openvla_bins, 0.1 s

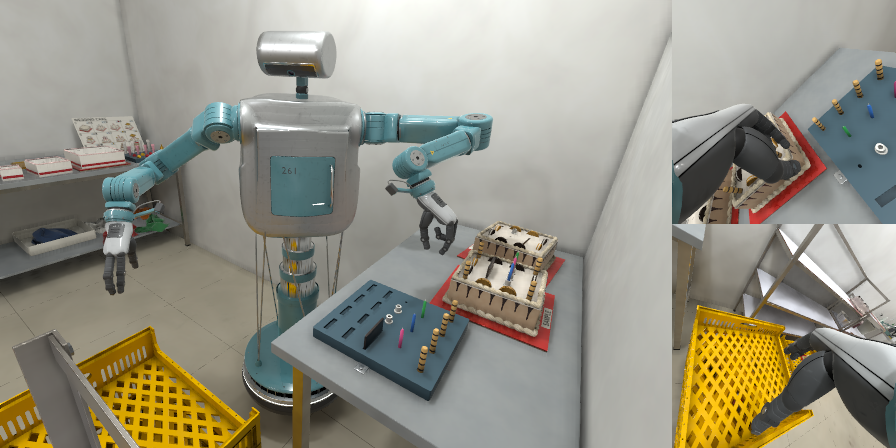R -532 132 841, -6 92 38, 19 38 -90, 96, tips 15 -12 123, 21 106 124, 4 106 125. L 250 59 837, -5 92 38, -80 -26 54, 13, tips 15 -28 124, 15 -67 126, 6 -44 74. Base. Camera 506, 5 -92 -38

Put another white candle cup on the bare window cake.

128 128 128 128 128 128 255 128 128 128 128 128 128 128 128 128 114 139 120 128 127 128 33 128 128 128 128 128 128 128 128 128 128 128 128
